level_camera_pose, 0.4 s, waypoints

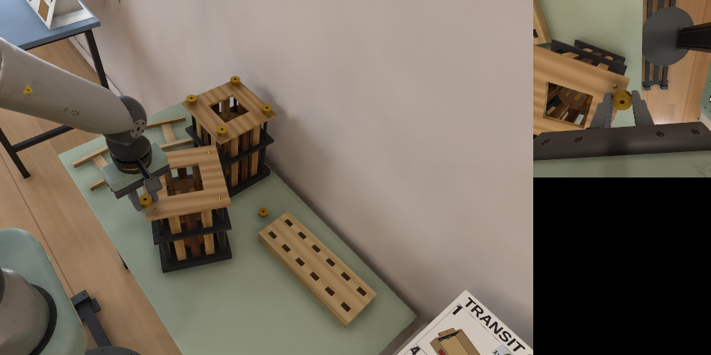R -203 688 479, 0 100 0, -76 0 -65, 27. Base. Camera 985, 5 78 62, 100 -6 0
R449672370500600500424500435027 B500500500

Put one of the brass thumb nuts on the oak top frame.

R449672370500600500498500400018
